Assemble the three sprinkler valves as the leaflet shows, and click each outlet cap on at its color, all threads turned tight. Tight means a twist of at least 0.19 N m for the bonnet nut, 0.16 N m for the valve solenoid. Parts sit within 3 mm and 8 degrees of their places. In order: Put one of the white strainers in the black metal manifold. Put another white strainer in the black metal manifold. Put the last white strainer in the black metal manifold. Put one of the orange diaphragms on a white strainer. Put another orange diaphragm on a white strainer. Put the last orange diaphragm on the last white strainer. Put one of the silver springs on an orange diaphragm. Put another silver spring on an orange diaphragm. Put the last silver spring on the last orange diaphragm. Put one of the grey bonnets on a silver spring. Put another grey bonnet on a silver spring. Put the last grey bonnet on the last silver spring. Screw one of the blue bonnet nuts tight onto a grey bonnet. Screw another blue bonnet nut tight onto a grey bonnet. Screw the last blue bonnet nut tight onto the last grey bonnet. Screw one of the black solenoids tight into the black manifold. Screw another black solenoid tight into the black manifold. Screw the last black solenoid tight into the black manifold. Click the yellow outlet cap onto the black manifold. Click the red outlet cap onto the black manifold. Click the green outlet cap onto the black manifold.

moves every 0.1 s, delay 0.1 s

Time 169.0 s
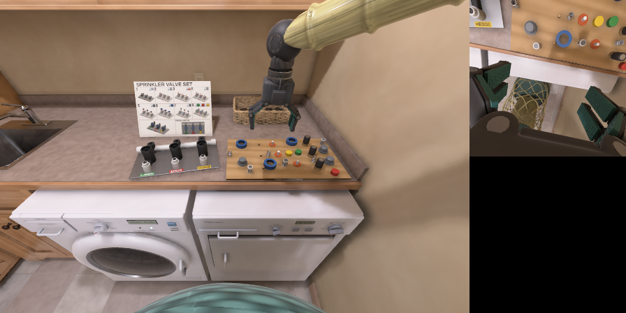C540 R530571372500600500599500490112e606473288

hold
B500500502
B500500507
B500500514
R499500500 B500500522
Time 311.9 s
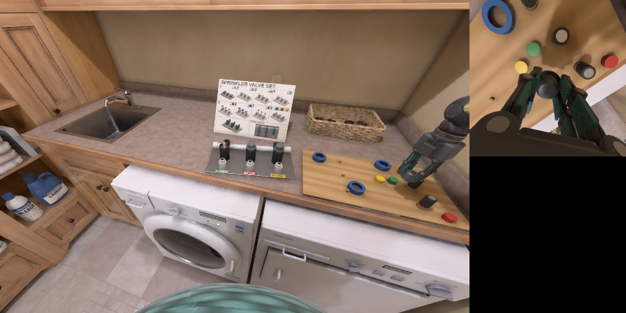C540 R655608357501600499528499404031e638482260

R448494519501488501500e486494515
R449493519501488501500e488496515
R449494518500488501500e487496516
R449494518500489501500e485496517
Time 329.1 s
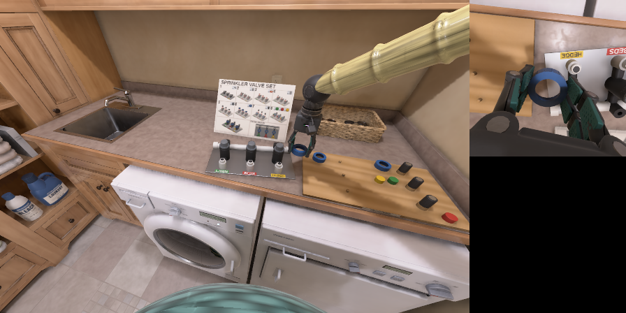C540 R560602388501600499407501536055e611484301

R451494523501468501500
R452495523501468501500
R453496522500469501500
R455498521500471501500
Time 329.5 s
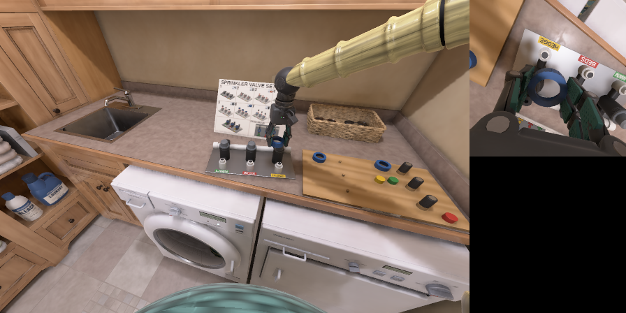C540 R542600397501600500400501494055e605489310

R460501518500474501500
R466504515501478501500
R475508511501484501500
R483512508500489500500
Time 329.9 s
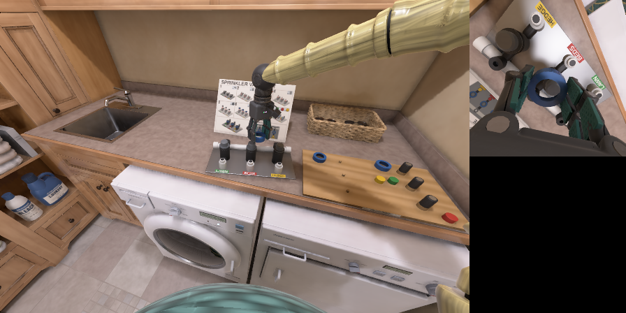C540 R523601406500600500412500453055e596498323

R491511504500494500500
R497509501
R500504500
hold
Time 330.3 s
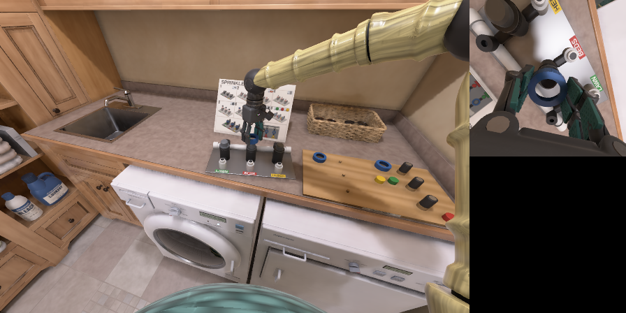C540 R520605407501600499415500447055e594500326

hold
hold
R500505499
R500509498
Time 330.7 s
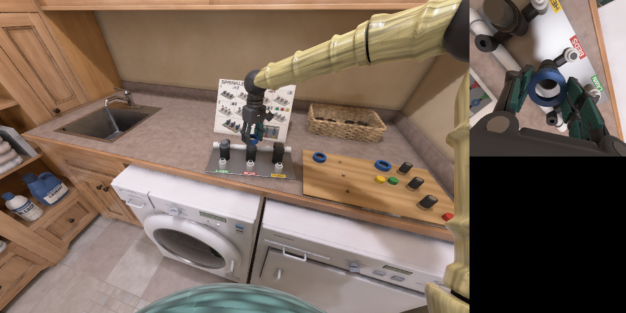C540 R520606407500600500415500447055e594500326

R501513498
R501514499
R500514499
R499512500
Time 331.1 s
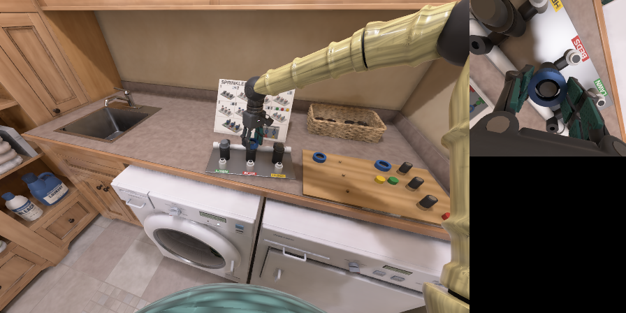C540 R520612407500600499415500447055e594502328

R499509500
R499506500
hold
R500502500
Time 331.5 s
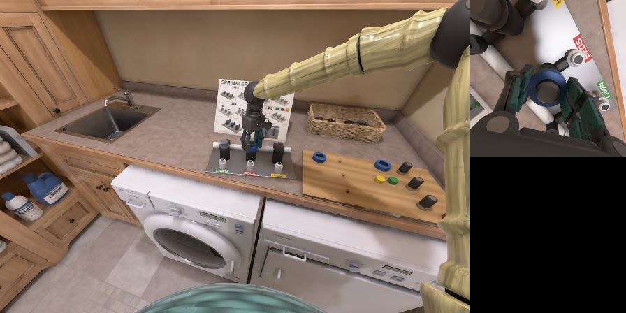C540 R520614407501600500415500447055e593503329

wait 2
R500502500500511501500
R500502500500524500500
R500503500500538500500
R500503500500549500500
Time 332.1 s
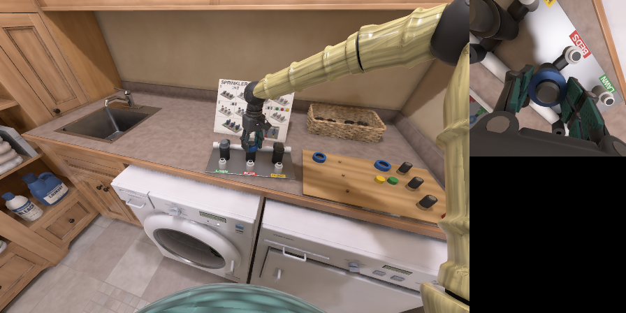C540 R520614407500600500408500462055e591501328

R500503500500554500500
R500503500500554500500
R500503500500555499500
R499503500500555499500
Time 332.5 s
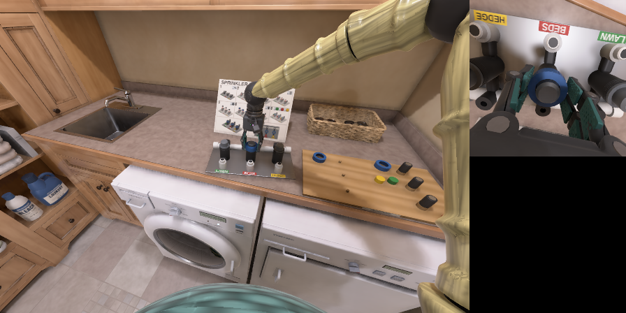C540 R520614407500600500407500536055e580493325

R499503500499555499500
R500503500499555499500
R500503500499555499500
R500504500499555499500
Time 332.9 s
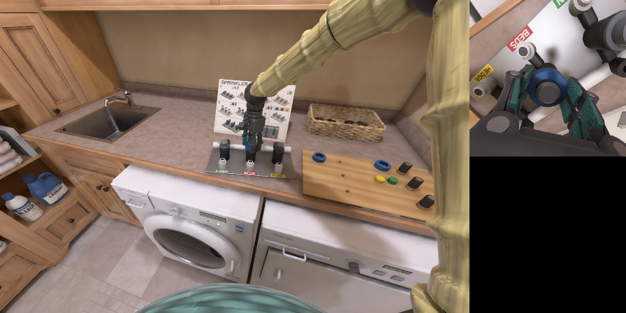C540 R520614407499600500472500596055e560484320

R499504500499555499500
R499504500499555499500
R499504500499555499500
R499504500498554499500
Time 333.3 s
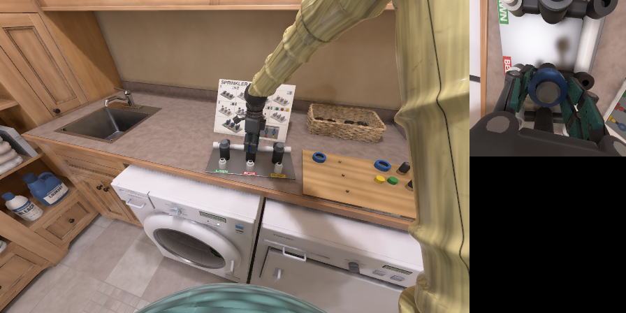C540 R520614407500600501551499586055e543481316

R499504500498551500500
R499504500499547500500e472504498
R499504500499546500500e486504500
R499504500499546500500e494503502
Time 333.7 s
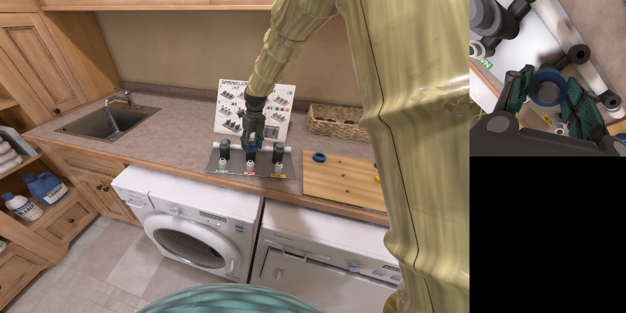C540 R520614407500600501593499537055e532481314

R499504500499546500500e497503502
R499504500499546500500e502502503
R499504500499546500500e503502503
R499504500499545500500e501502503
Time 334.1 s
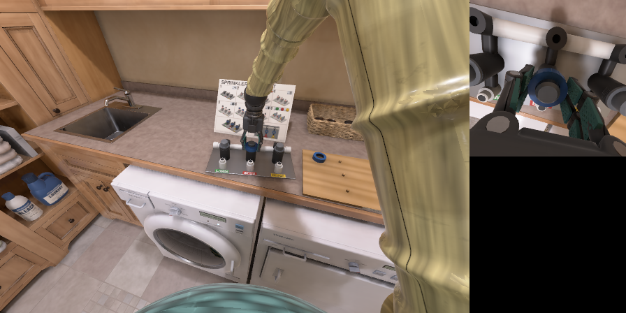C540 R520614407501600501593500462055e531482314

R499504500499545500500e500502503
R499504500499546500500e500502503
R499504501499546500500e498503502
R499504501499546500500e503502503
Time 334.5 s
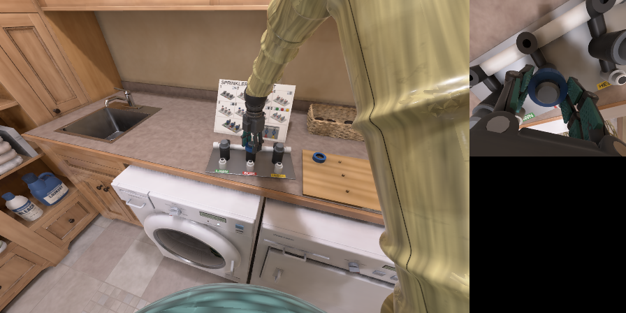C540 R520614407501600500556500417055e530482314

R499504501499546500500e504502503
R499504501499546500500e500502502
R499504501499546500500e498503502
R499504501499545500500e499502502
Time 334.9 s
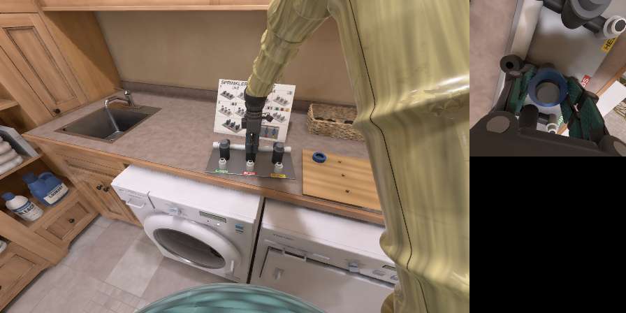C540 R520614407500600500491500400055e530482314

R499504501499545500500e500502503
R499504501499546500500e503502503
R498504501500546500500e500502502
R499504501500539500500e500502502
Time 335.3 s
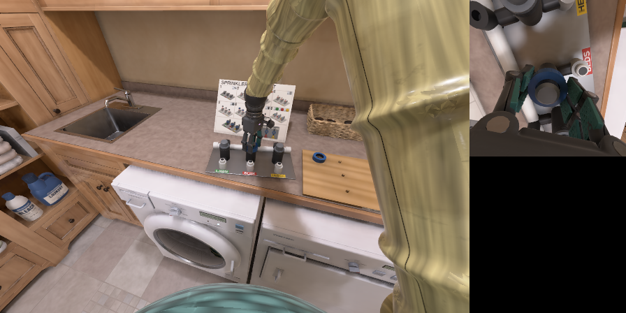C540 R520615407501600500425501434055e530482314

R499504501500529500500e499502502
R499504501500517500500
R499504501500507500500
hold
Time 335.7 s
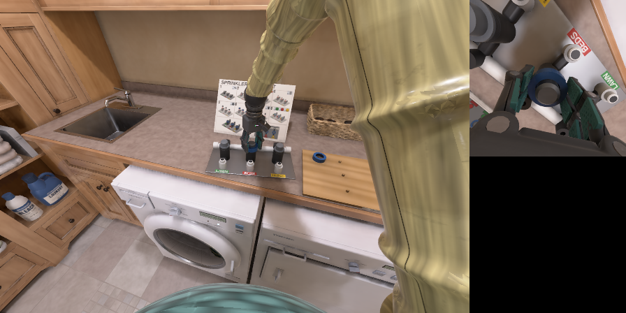C540 R520615407500600500407501464055e530482314

hold
R499504501500501500511
hold
hold
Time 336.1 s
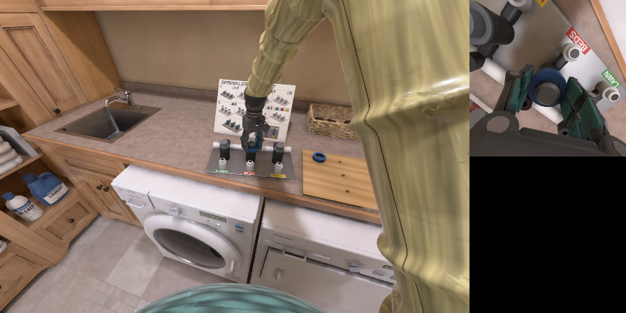C540 R520615407501600500406501466055e529482314

hold
hold
hold
hold
hold
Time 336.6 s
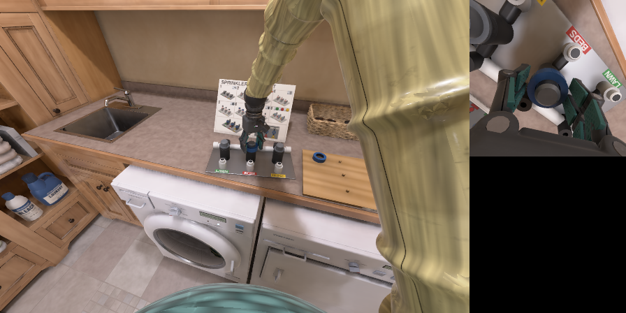C540 R520616407501600500406501466066e529482314

R499498499500495501500
R499499500500485501500
R500500500500473500500
R501500500500460500500e532500507
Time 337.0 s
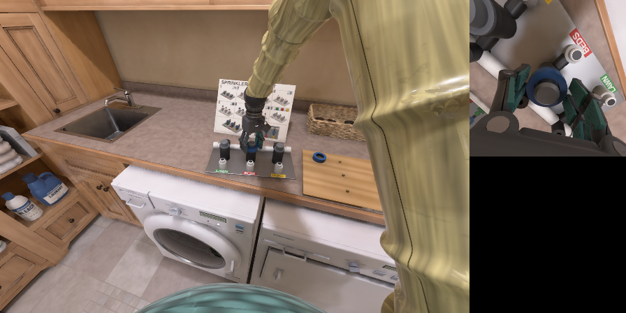C540 R519615407500600500412500452066e531482315

R500500500500450500500
R501500500500447500500e542503509
R500499500500447501500
R500499500500447501500
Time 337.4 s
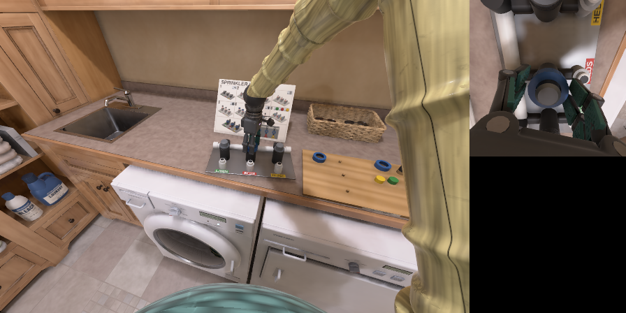C540 R520615407501600500467500405066e546482318

R500500499500447500500e541510509
R500500499500447500500
R500500500500447501500
R500499500500448501500e538515510
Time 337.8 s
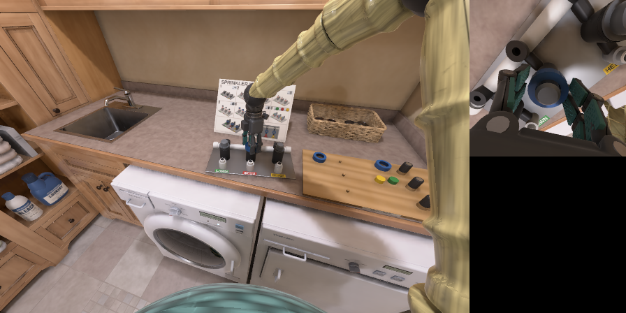C540 R520615407500600500546500411066e564486321

R500500500500448500500
R500500500500447500500e534519509
R499500500500447501500
R500499500500447501500e531521508
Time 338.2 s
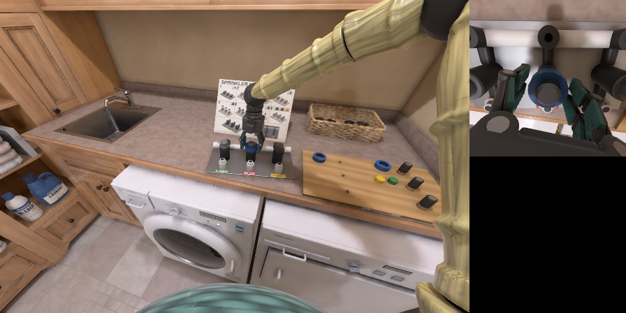C540 R520615407500600500596500471066e579493325

R501499500500447500500
R500500499500447500500e526522508
R499500499500447500500
R500501500500447501500e523523507
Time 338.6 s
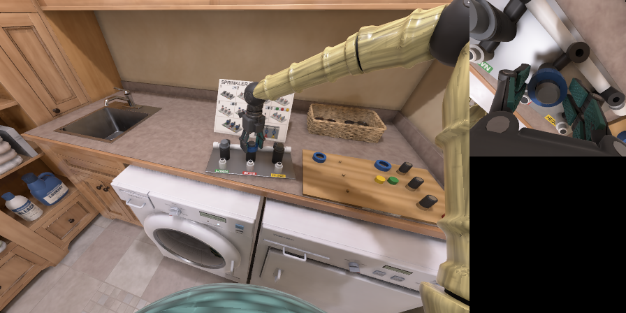C540 R520615407500600500587500548066e592502328

R500500500500447501500
R500500500500447500500e519522506
R499500499500447500500
R499500499500447500500e516521506
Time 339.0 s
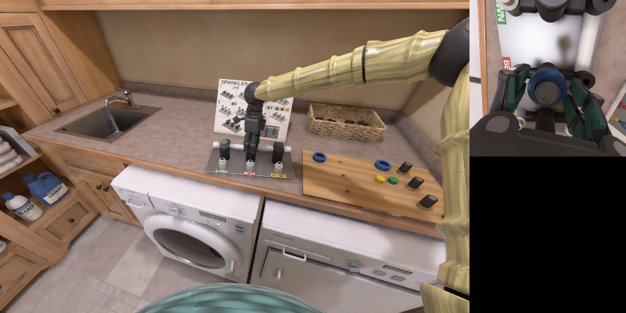C540 R520615407500600500526500597066e601511331

R500500500500447501500
R501501500500447501500e514520505
R500500500500452500500
R499500500500463500500e507513503
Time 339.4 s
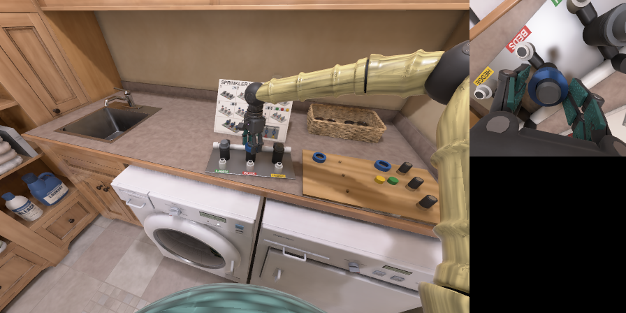C540 R520615407500600500443500582066e608522334

R499500499500476500500
R500500500500489500500
hold
R499500499500500500500
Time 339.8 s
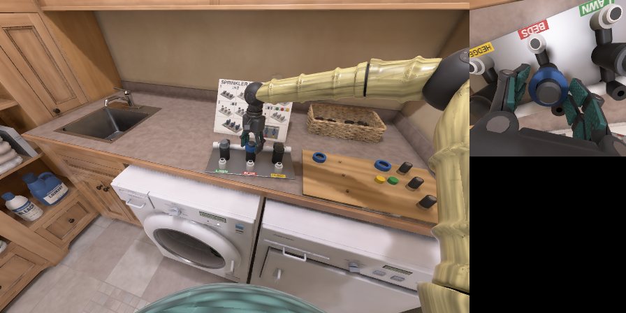C540 R520615407500600500426500567066e609524334

R499500499500500500460
R500500500500500500460
R500500500500500500460
R500500500500500500490
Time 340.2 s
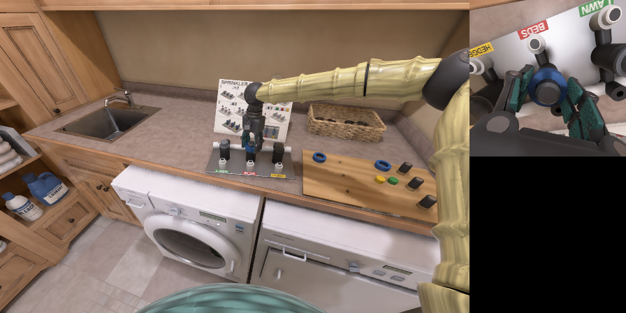C540 R520615407500600500426500567055e609524334

R500500500500504500490
R500500500500515500490
R500500500500527500500e496492498
R500500500500541500500
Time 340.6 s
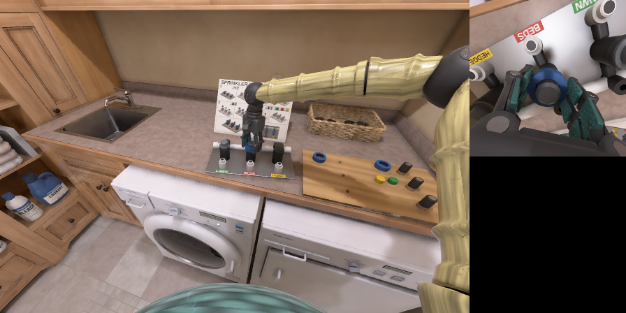C540 R520615407500600500442500581055e608522334

R500500500500550500500e490484496
R500500500500553499500
R500501500500553499500e486481496
R500501500500553499500
